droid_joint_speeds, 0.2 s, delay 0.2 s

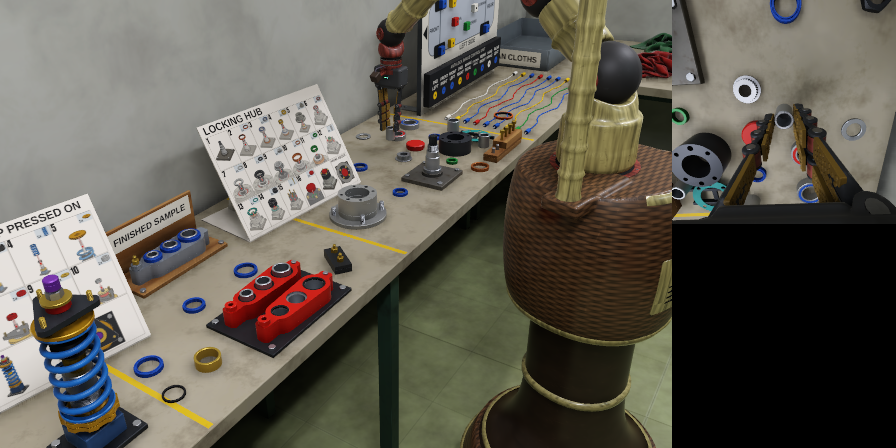R joints 9 51 17 60 1 52 66, 776 -111 91, 0 2 -100, 97 25 0, 26. Torso joints 258. Base. Camera -621 1229 799, 69 -54 -48, -64 -77 -5

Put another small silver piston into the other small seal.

[-0.01, 0.00, 0.00, 0.00, 0.00, 0.00, 0.01, 0.87, 0.000, 0.000, 0.000, 0.00]
